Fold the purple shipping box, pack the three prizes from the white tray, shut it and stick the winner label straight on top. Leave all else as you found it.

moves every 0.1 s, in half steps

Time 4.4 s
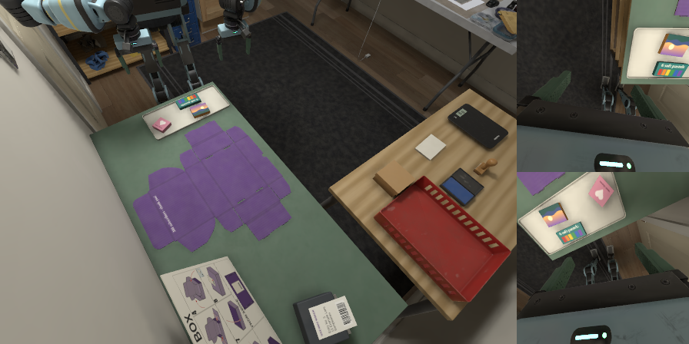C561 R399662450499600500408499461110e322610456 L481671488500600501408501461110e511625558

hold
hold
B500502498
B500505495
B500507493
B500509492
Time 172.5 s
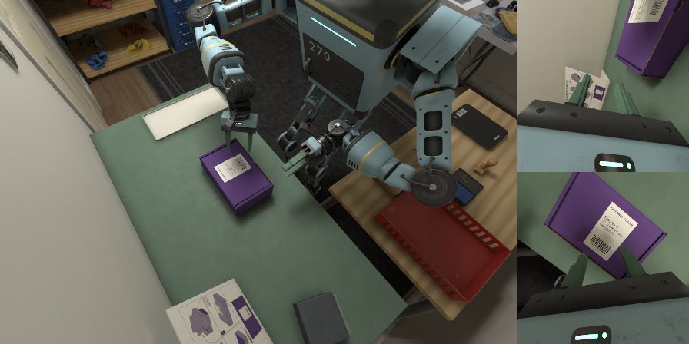C561 R489679374497594465400500508060e459622461 L529672345421526444521597515045e620640320

R450472581e468472589 L528478444e561452486
R446484585e474480596 L528478443e564452490
R448486586 L528478443
R448484584 L528478443
R451484579 L527478446
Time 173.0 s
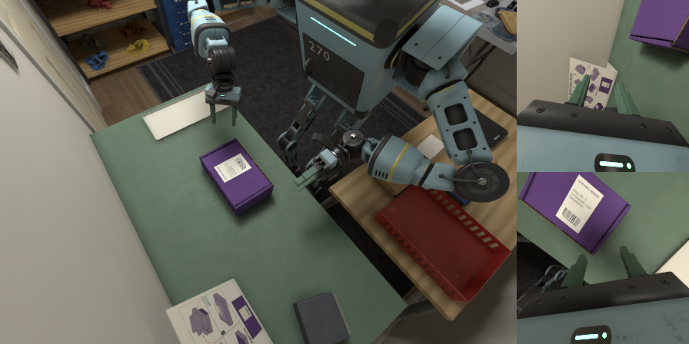C561 R475674397497594466400500508060e452617487 L536666329421526444521597515045e637627318

R469492549 L517486468
L507496490
R500502500
hold
hold
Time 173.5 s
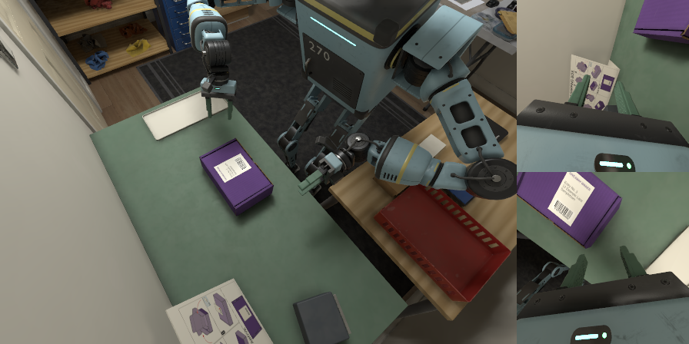C561 R472673401497594466400500508060e452616495 L538665327421526444521597515045e642624318

B500500495
B500500487
B501500478
B502500469
B502500460
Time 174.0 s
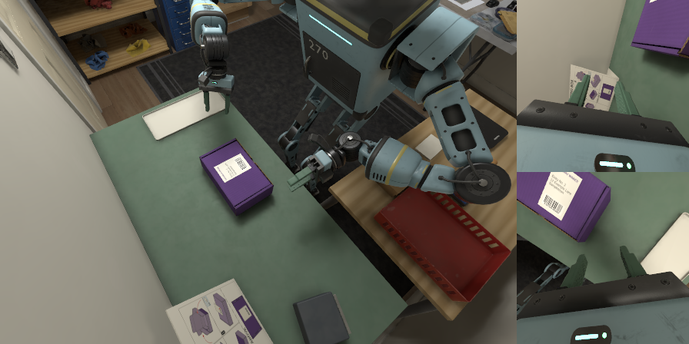C561 R468673410494594466401500516060e455616502 L528665331417526450522597513045e634624315

B502499452
B502499445
B503500438
B503500433
B503499428
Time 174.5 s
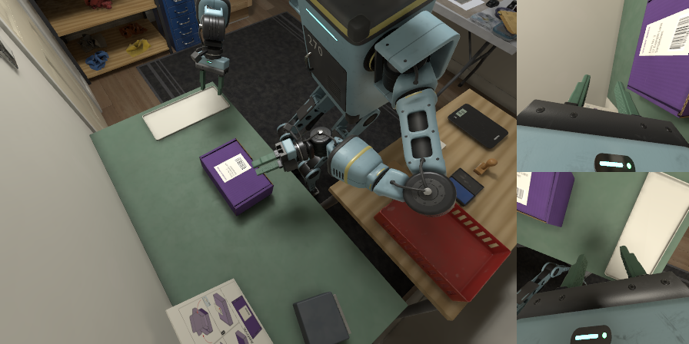C561 R461673437487594468407500538060e467616529 L501665346408526470524597508045e602624307

B503499424
B503499421
B503499419
B504500418
B504500419
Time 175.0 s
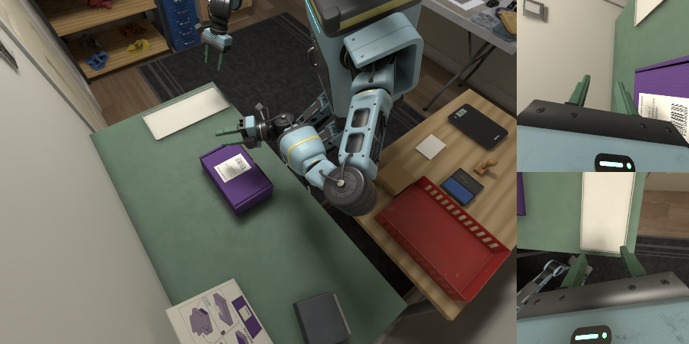C561 R460673474478594474423500564060e494616560 L471665376403526499526597500045e557624308

B504499420
B503499423
B503499427
B503500431
B503500436
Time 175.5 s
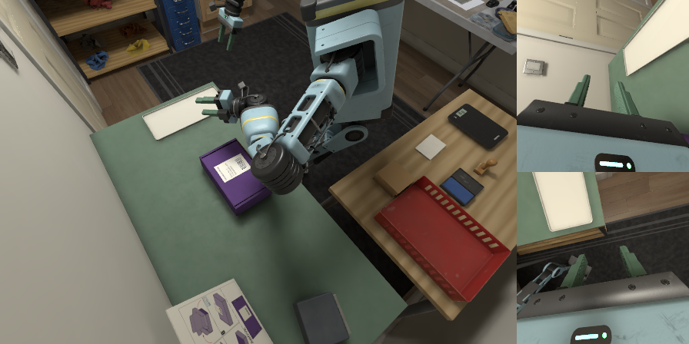C561 R470673508472594481444500583060e526616581 L453665410407526526525597493045e516624322

B502500442
B502499450
B502499458
B502500465
B501500474
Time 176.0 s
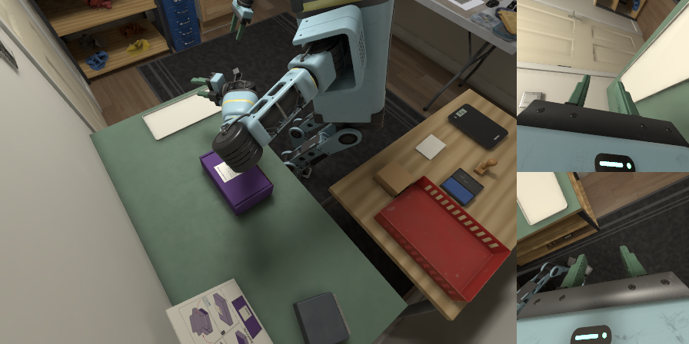C561 R480673526469594486458500591060e550616589 L447665432413526541523597489045e492624336

B500500483
hold
hold
hold
hold
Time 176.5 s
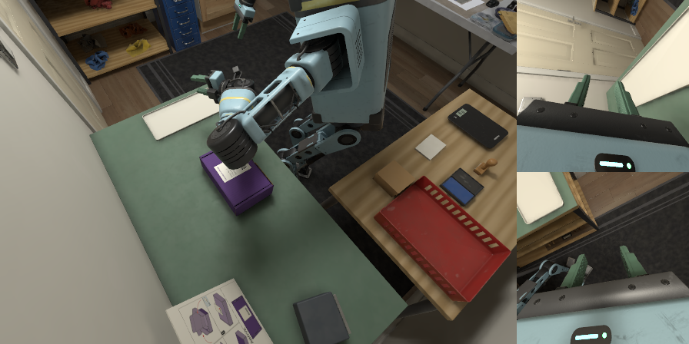C561 R481673528469594486460500592060e554616590 L447665435413526543523597489045e489624339

hold
hold
L466516454481486498500
L434534408461472493500
L423538390455468493500
L426536387454468490500e504478491
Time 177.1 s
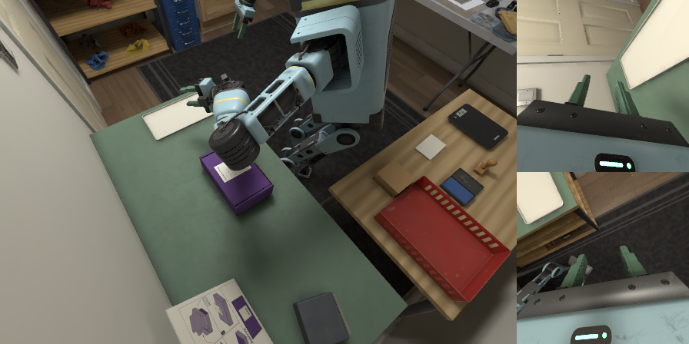C561 R481673528469594486460500592060e554616590 L436670419409536522529591472045e491621336

L436530381457468489500e504476491
L445524374457466487500
L454522369458466485500
L461518368459466484500
L471512366462466483500
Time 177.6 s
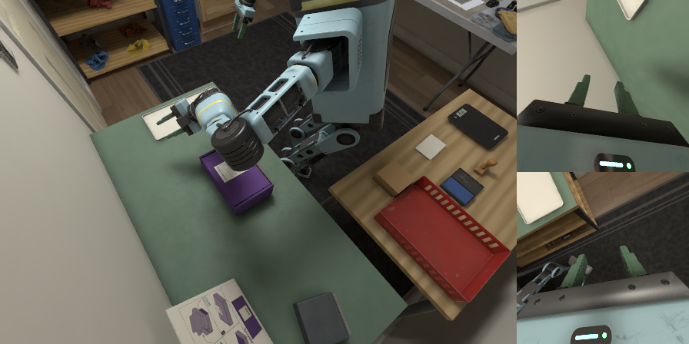C561 R481673528469594486460500592060e554616590 L421677385415547477552570451045e493616333

L482508366463466479500
L492506364466466478500e508486493
L497506362467466476500e505486494
L506504362468464474500
L517504362470462473500
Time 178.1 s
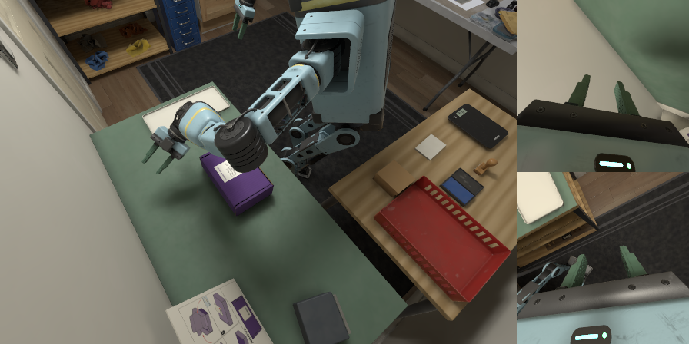C561 R481673528469594486460500592060e554616590 L419679347440549437580539455045e495614331

L528500367476462471500
L538502368477460470500
L546500371479460469500
L553502375482458468500
L563504381489454466500
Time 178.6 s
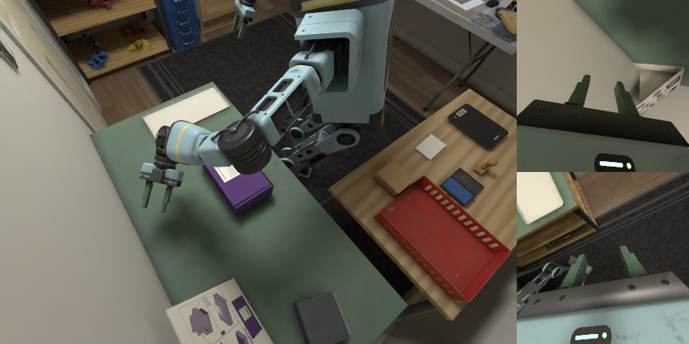C561 R481673528469594486460500592060e554616590 L430679311483545412599506484045e497614329

L573506388493452466500
L582510397498450466500
L589514406504448467500e491506509
L593518422511448470500e489508510
L592520432516448474500
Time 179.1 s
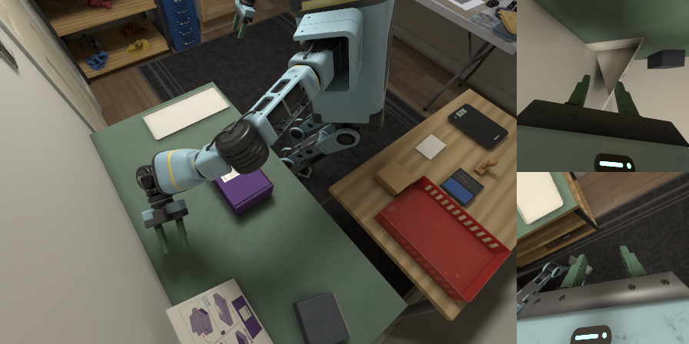C561 R481673528469594486460500592060e554616590 L453682285539543418592474530045e495616331

L591526445519450478500
L582528456521454483500
L568530461515470491500
L552532464
L530522477500498500500
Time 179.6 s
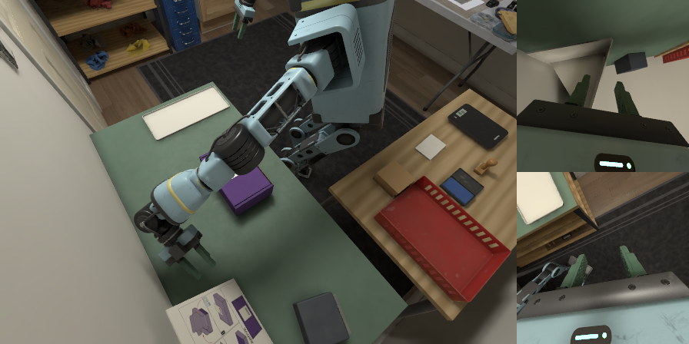C561 R481673528469594486460500592060e554616590 L473690272568545442574458553045e494624334

L511510490
hold
hold
hold
L500498500
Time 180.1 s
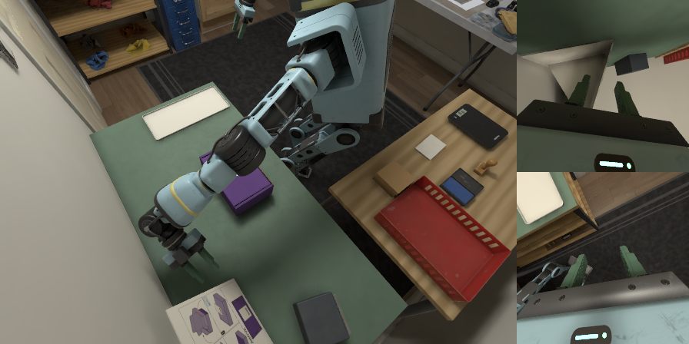C561 R481673528469594486460500592060e554616590 L474691271568545442574458553045e494625334

L504502495501500498496
L515508482506500492500
L525514474508500488496
L528518473506502492500
L527518475504500495496
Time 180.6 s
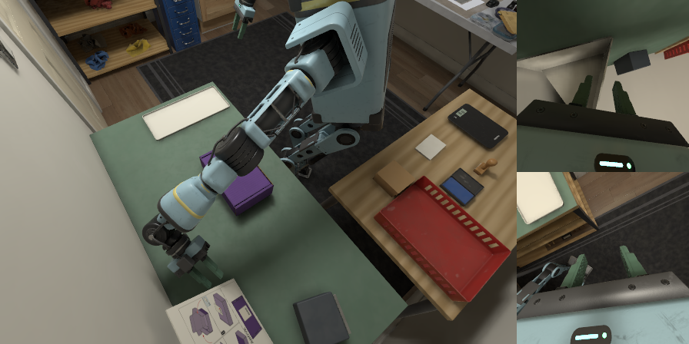C561 R481673528469594486460500592060e554616590 L479694267570543444571451551038e493630337

L526516477
L524516480500500500496
L525516479
L522514481500500500496
hold
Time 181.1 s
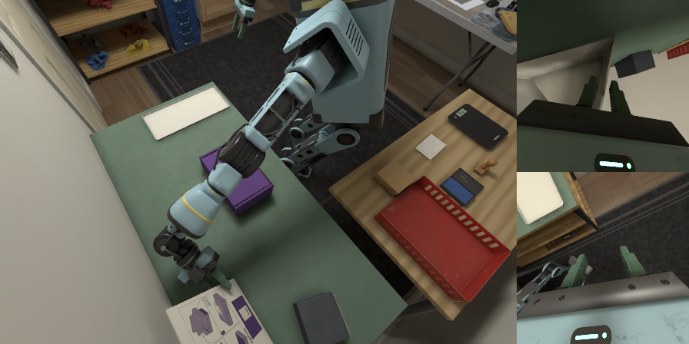C561 R481673528469594486460500592060e554616590 L486698261571543444570450551026e495638340

L503502499
L500500500
L501500498500500500496
L500500500
L500500500500500500496
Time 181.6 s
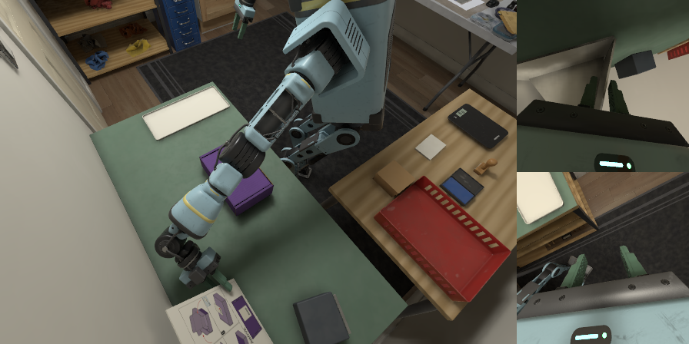C561 R481673528469594486460500592060e554616590 L486698260571543444570450551022e495638340

hold
L500500500500500500496
hold
L500500500500500500496
hold
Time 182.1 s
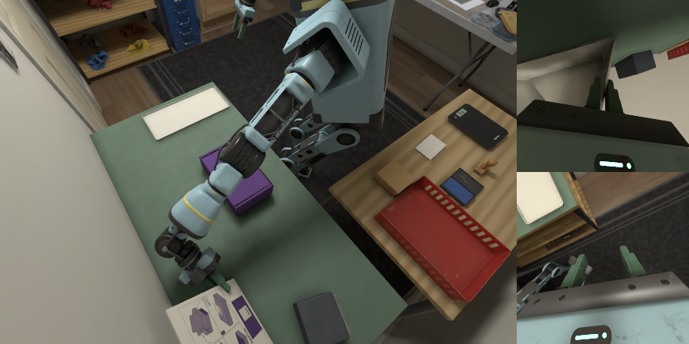C561 R481673528469594486460500592060e554616590 L486698261571543444570450551010e495638340

L500500500500500500497
hold
L500500500500500500497
hold
L497500503
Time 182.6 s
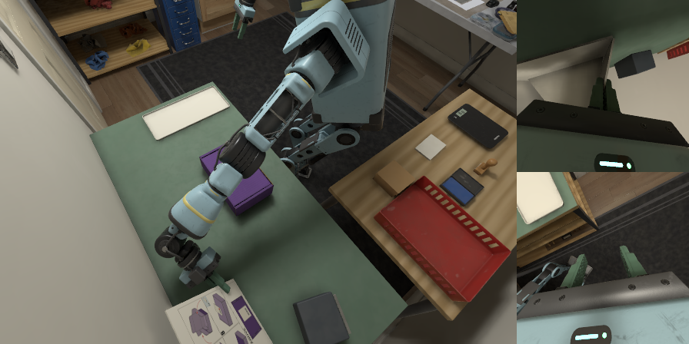C561 R481673528469594486460500592060e554616590 L486698261571543445570450551003e495638340

L494500508500502500506
L492500518
L489500530
L485500537
L484500541
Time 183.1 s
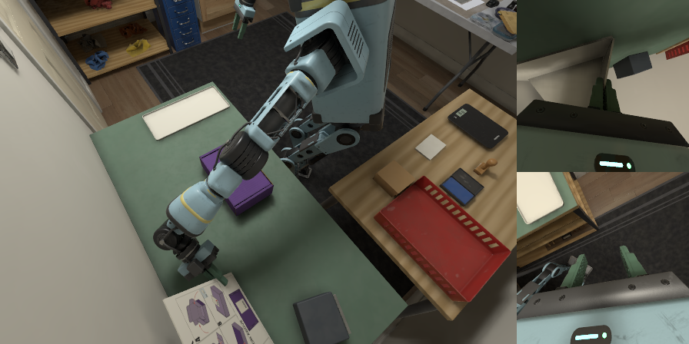C561 R481673528469594486460500592060e554616590 L484698266571543444570449550003e496630335

L485500542
L486498540
L488498536e494484499
L490498526
L494498519
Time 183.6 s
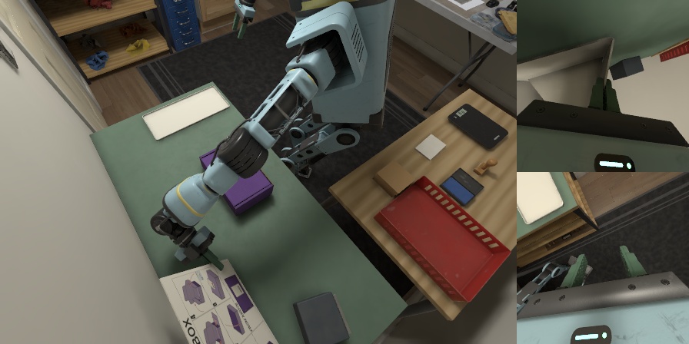C561 R481673528469594486460500592060e554616590 L480698276570543444571450550003e495626334

hold
hold
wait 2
L500500500
L501500498
hold
